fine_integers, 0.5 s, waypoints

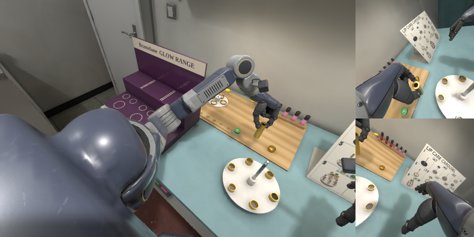R 479 -116 195, 0 0 -100, 100 0 0, 96, tips 15 -12 123, 21 106 124, 4 106 125, -13 107 122, -28 104 102. L 562 153 190, -19 -27 -94, -81 59 0, 8, tips 15 -30 124, 16 -61 125, 6 -44 64, -9 -41 58, -21 -41 52. Base. Head 51 46. Camera 85 64 606, 44 54 -72, 77 -63 0
47861,-11611,19486,22215,22212,-53,9600,1495,-1203,12307,2111,10564,12424,395,10633,12532,-1254,10668,12163,-2815,10436,10223,56151,15294,18983,12875,-25212,2262,757,1547,-2989,12395,1614,-6121,12511,635,-4371,6423,-938,-4088,5761,-2127,-4077,5208,0,0,0,8833,7967

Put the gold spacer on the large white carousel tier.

47900,-11621,19475,22217,22212,-31,9600,1492,-1200,12307,2112,10562,12425,393,10631,12533,-1256,10666,12164,-2816,10434,10224,46707,9508,26590,12808,-25155,2235,0,1646,-4311,12022,1780,-4901,12119,634,-4474,6258,-1039,-4175,5676,-2095,-4081,5193,0,0,0,8827,7963
